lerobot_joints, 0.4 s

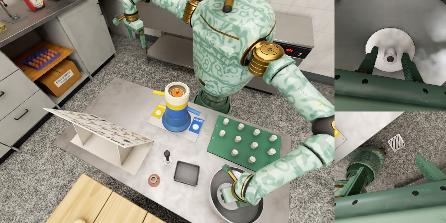R joints 120 66 -89 119 152 -128 85, 418 -301 275, -1 0 -100, 26 -97 -1, 103. L joints 91 84 -105 89 -112 77 56, 412 551 18, -1 0 -100, -95 30 0, 50. Torso joints 258. Base. Camera 656 502 758, -25 -51 -82, -87 49 -4
{"right_j1.pos": 119.5, "right_j2.pos": 66.0, "right_j3.pos": -88.6, "right_j4.pos": 118.9, "right_j5.pos": 152.0, "right_j6.pos": -128.1, "right_j7.pos": 85.5, "right_grip.pos": 93, "left_j1.pos": 91.4, "left_j2.pos": 83.6, "left_j3.pos": -105.3, "left_j4.pos": 88.9, "left_j5.pos": -112.2, "left_j6.pos": 77.0, "left_j7.pos": 56.5, "left_grip.pos": 45, "t1.pos": 258.2, "forward.pos": 0.0, "left.pos": 0.0, "turn_left.pos": 0.0}

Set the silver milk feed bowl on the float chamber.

{"right_j1.pos": 119.5, "right_j2.pos": 66.0, "right_j3.pos": -88.6, "right_j4.pos": 119.0, "right_j5.pos": 152.1, "right_j6.pos": -128.1, "right_j7.pos": 85.5, "right_grip.pos": 93, "left_j1.pos": 91.3, "left_j2.pos": 83.9, "left_j3.pos": -105.2, "left_j4.pos": 89.2, "left_j5.pos": -111.9, "left_j6.pos": 76.3, "left_j7.pos": 56.6, "left_grip.pos": 9, "t1.pos": 258.2, "forward.pos": 0.0, "left.pos": 0.0, "turn_left.pos": 0.0}
